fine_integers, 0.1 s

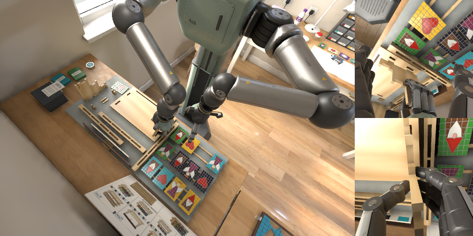R 475 66 987, -6 -16 -99, 0 99 -16, 3, tips 0 -12 144, 23 8 146, 0 8 146, -23 8 146. L 394 180 1042, 9 -16 -98, 83 55 -1, 126, tips 0 76 145, 23 -74 147, 0 -74 147, -23 -74 147. Base. Camera 776 296 1742, -45 -23 -86, -60 79 11
47452,6577,98660,-53,-30743,2459,291,0,-1246,14413,2303,828,14619,0,815,14617,-2303,776,14631,39427,17971,104172,14071,26257,-1434,12610,0,7561,14512,2303,-7407,14673,0,-7377,14690,-2303,-7404,14665,0,0,0

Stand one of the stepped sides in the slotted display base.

47510,6599,98472,-51,-30732,2470,0,0,1266,12980,2303,-669,13918,0,-587,13952,-2303,-807,13915,39437,17897,104175,14075,26261,-1416,12610,0,7547,14520,2303,-7397,14681,0,-7367,14697,-2303,-7394,14673,16,-2,1
